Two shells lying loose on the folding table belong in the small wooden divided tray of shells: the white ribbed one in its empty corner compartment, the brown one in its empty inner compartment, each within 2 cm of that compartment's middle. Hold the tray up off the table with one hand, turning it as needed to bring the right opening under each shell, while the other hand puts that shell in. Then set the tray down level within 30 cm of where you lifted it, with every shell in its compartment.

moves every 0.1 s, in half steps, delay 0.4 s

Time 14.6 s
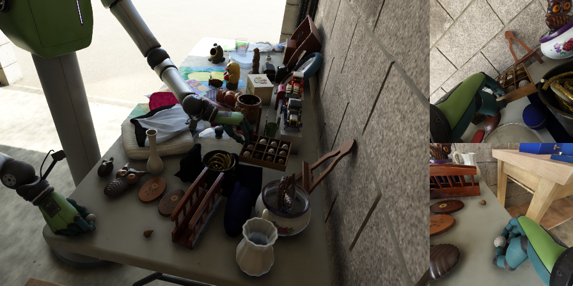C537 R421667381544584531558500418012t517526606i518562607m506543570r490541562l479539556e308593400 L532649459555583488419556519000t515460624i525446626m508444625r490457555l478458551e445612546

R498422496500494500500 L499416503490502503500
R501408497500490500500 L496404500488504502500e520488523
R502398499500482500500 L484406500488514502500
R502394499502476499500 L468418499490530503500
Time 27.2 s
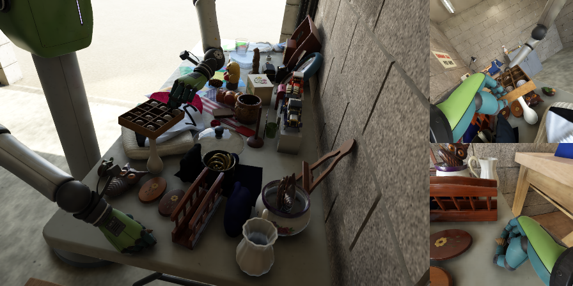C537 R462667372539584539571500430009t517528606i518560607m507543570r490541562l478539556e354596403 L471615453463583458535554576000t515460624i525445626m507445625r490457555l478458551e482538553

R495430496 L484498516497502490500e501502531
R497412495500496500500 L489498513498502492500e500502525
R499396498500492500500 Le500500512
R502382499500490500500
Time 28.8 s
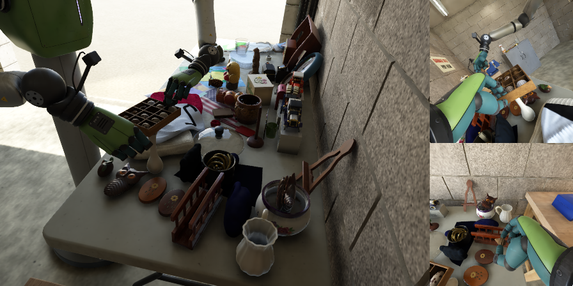C537 R460600388530584545584499445008t517528606i518559608m507543570r490541562l478539556e340571386 L468615456469585457540552575000t515460624i525445626m507445625r490457555l478458551e482537559

R488498619501492502500e524512507
R494510601501494502500
R502528583500494500500
R509542557
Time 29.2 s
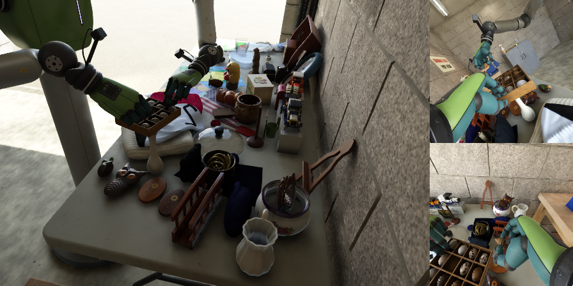C537 R456597416527584547587499451008t517528606i519559607m506543570r490541562l478539556e339573386 L468615456469585457540552575000t515460624i525445626m507445625r490457555l478458551e482537559

R510542535
R508530518
R504514507
hold
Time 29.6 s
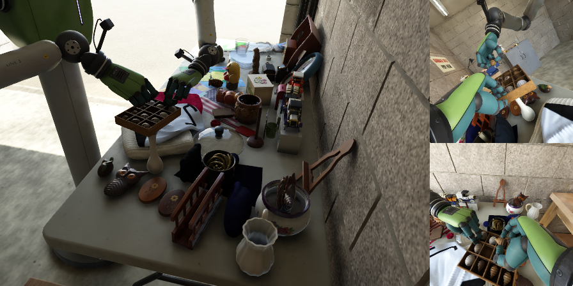C537 R454599438525584548589500455008t517528606i519559607m506543570r490541562l478539556e345577389 L468615456470585457540552575000t515460624i525445626m507445625r490457555l478458551e482537559

hold
R500512504
R503526510
R504534511
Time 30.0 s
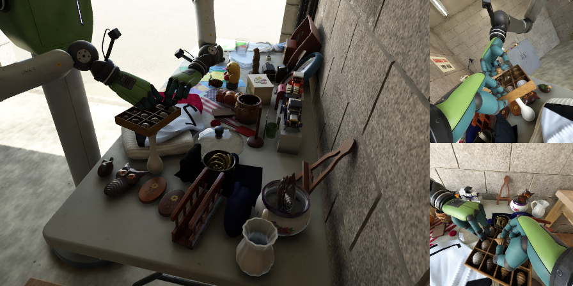C537 R456606444524584549589500455008t517528606i519559607m506543570r490541562l478539556e347582392 L468615456470585457540552575000t515460624i525445626m507445625r490457555l478458551e482537559

R503532510
R502526508
R500522504i500498500
R500514500i500499500
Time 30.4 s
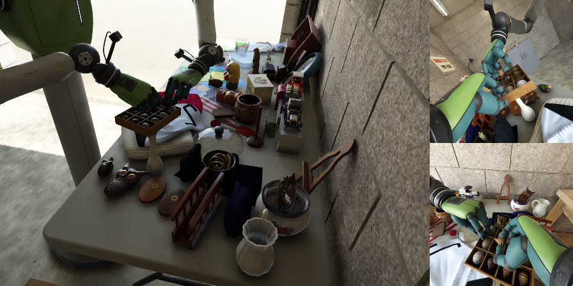C537 R456608445524584548589500455008t517528606i519559607m506543570r490541562l478539556e347583392 L468615456470585457540552575000t515460624i525445626m507445625r490457555l478458551e482537559

Rt500499500i500501500
Rt500498500
Rt500497500i500502499
Rt500497501i500503500
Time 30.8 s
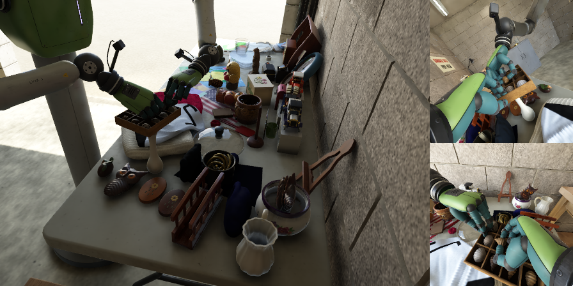C537 R457614446524584549589500455008t517528606i519559607m506543570r490541562l478539556e347587394 L468615456470585457540552575000t515460624i525445626m507445625r490457555l478458551e482537559

Rt499496500i499504500
Ri499505501
Rt499495501i499506501
Rt499494502
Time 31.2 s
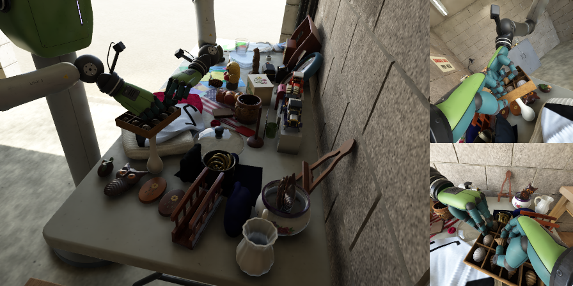C537 R457615446524584548589500455009t517527606i519559607m506543570r490541562l478539556e347587394 L468615456470585457540552576000t516460624i525445626m507445625r490457555l478458551e482537559

Ri499506502
Rt499493502i499507502
Rt499492502i499508503
Rt500492502
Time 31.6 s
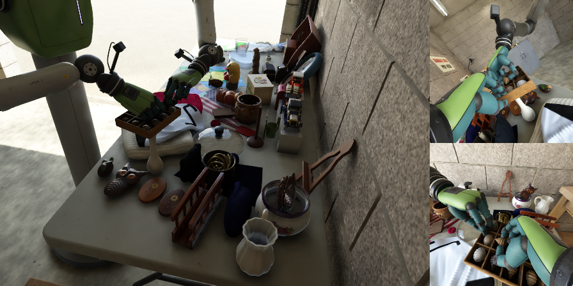C537 R457615446524584548589500455010t517527605i519560606m506543570r490541562l478539556e347587394 L468615456470585457540552576000t516460624i525445626m507445625r490457555l478458551e482537559

Rt500497501i499505501m500500505r500499504l501500503 L500498500t503485494m498510494
R498498501t501503500i500501500
R498484496t501505499i500499499
R495466491t500500499i499504499l500500501
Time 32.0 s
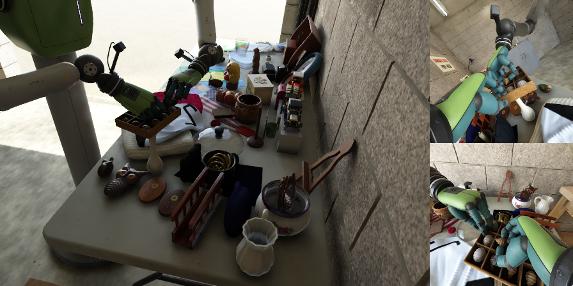C537 R457615446524584548589500455016t516523606i518565607m506543570r490541562l478539556e347587394 L468615456470585457540552576000t515460624i525445626m507444625r490457555l478458551e482537559

R490444478t499493500i499509499e493464479
R483430466i499509500e485454472
R476428445502504499500e466452471
R470436425504508498500 L500500500500498500500
